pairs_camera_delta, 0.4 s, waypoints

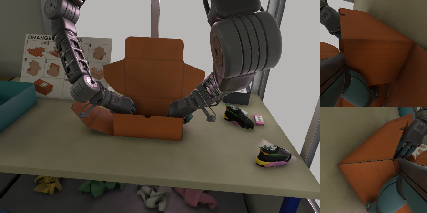R 79 58 961, 12 47 88, -99 4 12, 10, tips 15 33 124, 20 56 124, 4 59 123, -12 59 121. L -142 31 998, 1 32 95, -99 -11 5, 0, tips 17 -44 120, 20 -58 124, 4 -55 123, -12 -57 122. Base. Camera 495, 4 -90 -43

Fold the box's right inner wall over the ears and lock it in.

R: position x=+2 y=+9 z=+4 rotation rx=+0.8 ry=-0.4 rz=-0.2 grip=-2 thumb thumb_x=+1 thumb_y=+4 thumb_z=-1 index index_x=+0 index_y=+1 index_z=+0 middle middle_x=+0 middle_y=+1 middle_z=+1 ring ring_x=+0 ring_y=+1 ring_z=+0 | L: position x=-2 y=+3 z=+3 rotation rx=+1.8 ry=+0.3 rz=+0.1 thumb thumb_x=+1 thumb_y=-13 thumb_z=-5 index index_x=+0 index_y=+13 index_z=-5 middle middle_x=+0 middle_y=+1 middle_z=+0 ring ring_x=+0 ring_y=+0 ring_z=+0 | base forward=+0 left=+0 turn_left=+0.0
